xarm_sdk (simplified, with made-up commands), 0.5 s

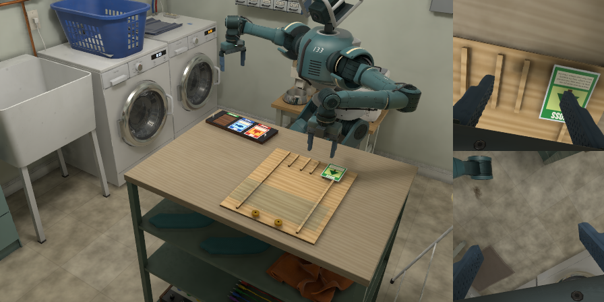R 382 -244 160, -1 1 -100, 99 16 -1, 110. L 380 464 76, -1 -1 -100, -50 87 0, 76. Base. Camera 1259 1448 875, -38 -76 -53, -90 44 1
right.set_servo_cartesian([382.2, -243.7, 159.6, -179.6, -0.5, 99.3])
right.set_gripper_position(850)
left.set_servo_cartesian([379.8, 464.4, 75.9, 180.0, -0.6, -150.1])
left.set_gripper_position(589)
base.move(0.0, 0.0, 0.0)

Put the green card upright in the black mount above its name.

right.set_servo_cartesian([382.3, -243.4, 159.6, -179.6, -0.5, 99.3])
left.set_servo_cartesian([362.1, 529.1, 55.6, 179.4, -0.4, -149.2])
